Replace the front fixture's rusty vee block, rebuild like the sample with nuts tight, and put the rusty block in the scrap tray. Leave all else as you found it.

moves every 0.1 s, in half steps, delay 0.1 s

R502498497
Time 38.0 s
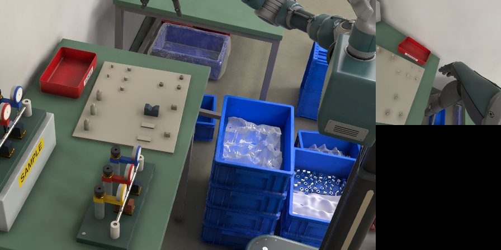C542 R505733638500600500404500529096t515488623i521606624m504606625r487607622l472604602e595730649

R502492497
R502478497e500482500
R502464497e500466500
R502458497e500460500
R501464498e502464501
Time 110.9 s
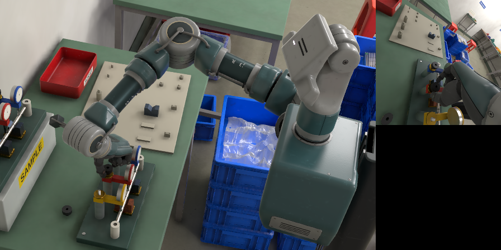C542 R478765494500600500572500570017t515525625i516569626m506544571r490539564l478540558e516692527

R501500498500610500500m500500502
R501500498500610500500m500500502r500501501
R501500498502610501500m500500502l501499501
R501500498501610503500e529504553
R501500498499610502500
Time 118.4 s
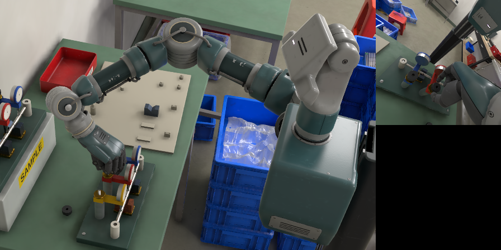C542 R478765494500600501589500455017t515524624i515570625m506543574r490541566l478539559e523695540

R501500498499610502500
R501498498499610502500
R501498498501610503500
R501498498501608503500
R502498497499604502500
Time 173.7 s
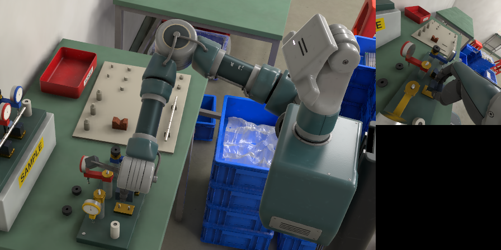C542 R489778483483598505519499598016t514530624i524561626m506562625r490542556l478541552e513691521

hold
hold
R501496498500502500500
hold
hold
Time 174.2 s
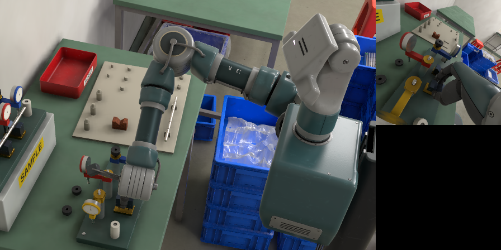C542 R489781483483598504519499598016t514530624i524561626m506562625r490542556l478541552e513692521

R501500498
R500504500499504502500
R499506502501508503500
R499508502502508501500
R501508498
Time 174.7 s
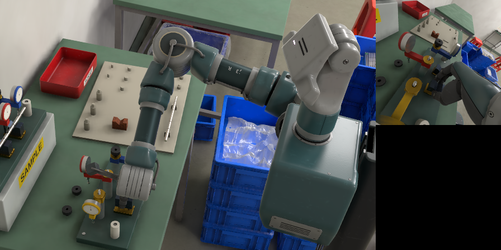C542 R489782483482598505523499597016t514530624i524561626m506562625r490542556l478541552e513693521

R501510498
R501510498
R501508498
R501508498
R502506497
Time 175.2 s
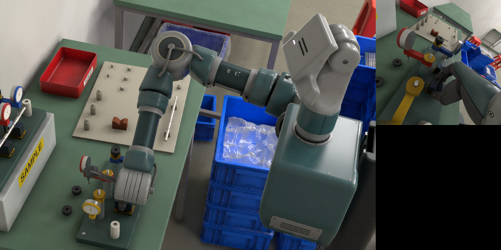C542 R489785483483598505524499597016t514530624i524561626m506562625r490542556l478541552e512695520

hold
R501500498
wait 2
Rt501511497i499494498m500496498
R501500498499500502500t500501500i500501500m500500501
Rt500499500m500501500
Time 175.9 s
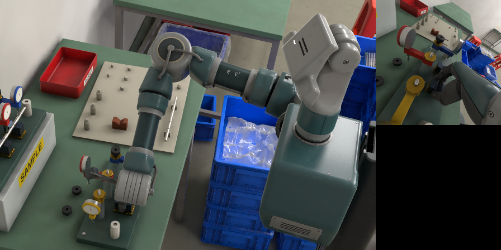C542 R489785483482598505524499597018t514529624i524561626m506562625r490542556l478541552e512696520

Ri500501500m500501500
hold
R502494497
R502474497
R501452498500502500500
R501428498500508500500
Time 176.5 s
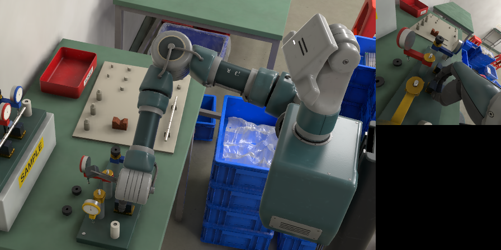C542 R489782483482598505524500597020t514528624i524563626m506564625r490542556l478541552e513692521

R503408499499516502500t500502500i500502500r500499502l500500502
R506398509496526502500t501502500r500499504
R512398523493534503500l501498505e532442536
R521420555492538505500i500500499r500499506l500499503e549430551
R530446581492538505500l500500503e561444572
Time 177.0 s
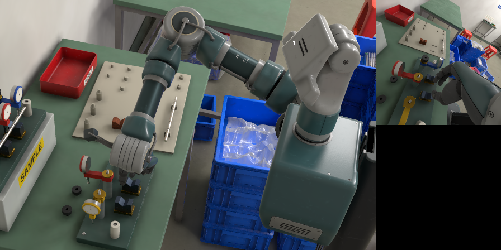C542 R490757487481598505545504589019t515530624i524564626m506563625r490541560l478540555e521676530

R537472600491536504500r500500504l500500502e570476589
R538488607493534503500r500500502
R539496608493532503500r500500502l501500501
R537498605493532503500l501500501
R539500606493530503500
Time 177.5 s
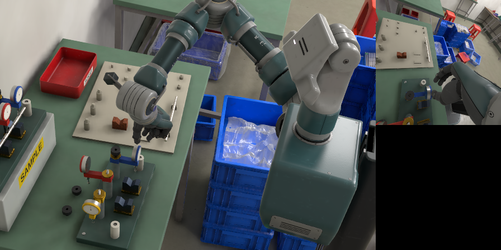C542 R500751516478598504571513570019t515530624i524564625m506563625r490540566l478540558e543674555

R539500606493530503500l500499501e591514565
R538500607493530503500
R539498606495532504500
R539500606495532504500
R536502606493532503500
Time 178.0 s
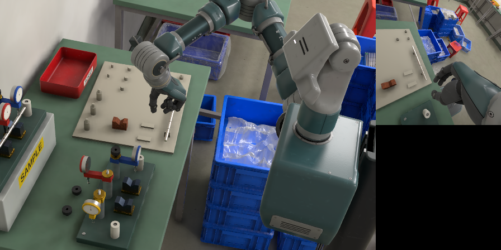C542 R510751546476597504587520545019t515530624i524564625m506563625r490540566l478539559e569680570

R535516603492534502500
R537534597492536502500
R531560580491538504500
R521584557492540505500
R511600532492538505500
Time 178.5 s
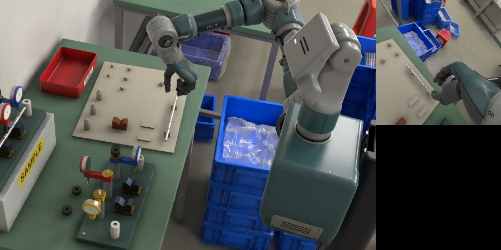C542 R519762571475597503596525511019t515530624i524564625m506563625r490540566l478539559e584691576

R506602513492532505500e495540504
R503584502493524503500e493542503
R503558499496516502500
R502530497499508502500
hold
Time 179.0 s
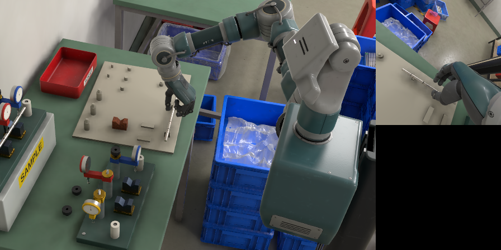C542 R520784575473596504595527487019t515530624i524564625m506563625r490540566l478539559e582699576

hold
hold
R500510500
R499520502
R497524501
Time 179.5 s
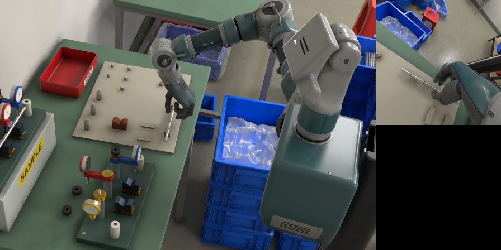C542 R519786575473596504595527487019t515530624i524564625m506563625r490540566l478539559e581700576

R496520500
hold
R499502497
hold
hold
Rt500503500i500498500m500497500
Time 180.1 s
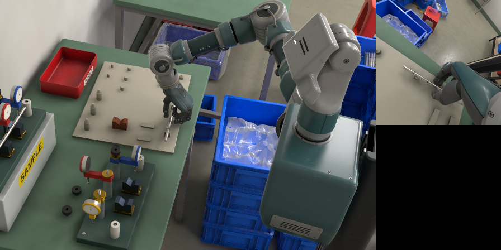C542 R518790575473596504595527487019t515530624i524564625m506563625r490540566l478539559e579701576

R502498497t500505500i500496500m500495500
Rm500495500
R502498497500502500500t500504500i500496500m500495500
Rt500504500i500496500m500495500
Rt500499500i500496500m500495500
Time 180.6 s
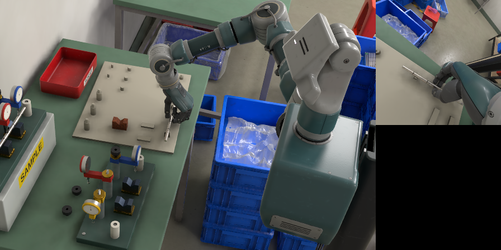C542 R519790575473596504595527486008t515535625i524558625m506557626r490540566l478539559e579701576

Ri500496500m500499499
Ri500496500m500500499
Ri500495500
R499498497t500504499i499499499m500498499
R499496497t501509498i499498499m500496499r500500498l501500499
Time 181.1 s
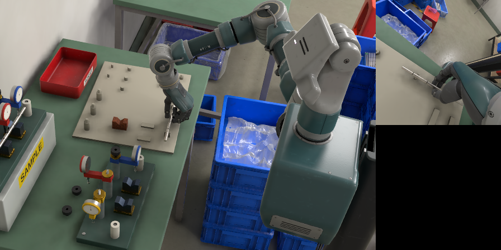C542 R519790575473596504595527486007t515533625i524555626m506556625r490540566l478539559e579701576

R499492497t501513497i498496498m500494498r500500497l501500497
R501488498t501512496i499494497m499494497r500500497
R502486497t501512496i498492497m499492496r500500497l501501497
R502490497r500500497
R501494498i499493498m500493497r500500497l500501498
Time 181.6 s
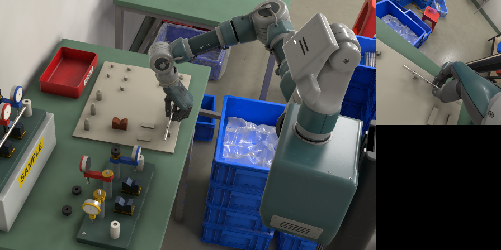C542 R518787575473596504595528486004t515535624i523555625m506555625r490540562l479540555e580700576

Rr500500497l500500498
hold
R502494497m499493497r500501497l500501498
R502470497498500499500
R501442498497500501500
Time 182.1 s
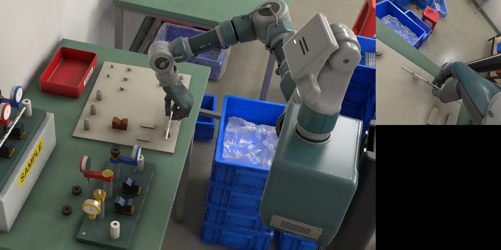C542 R518785575473596504595527486004t515535624i524554625m507555625r490541558l478541552e581700576

R501414498496500502500r500501499l500501499
R502398497495500501500
R502392497493502500500e519476500
R500394493493502500500r499501499e513472498
R492406471493502500500
